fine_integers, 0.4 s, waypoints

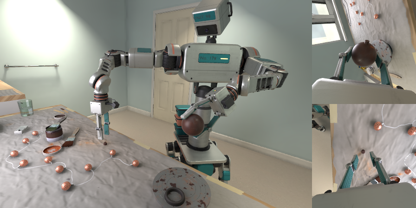R 398 -668 65, 0 0 -100, 93 -36 0, 45. L 647 -303 216, 31 -81 -50, 11 56 -82, 77. Camera 1146 -495 443, -95 11 -28, 11 99 3
39829,-66793,6461,25868,17817,23,4464,64732,-30251,21552,-699,24690,-13364,7734

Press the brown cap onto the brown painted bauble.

39816,-66806,6470,25870,17813,23,4461,66521,-29158,22402,-5219,25480,-14677,6772
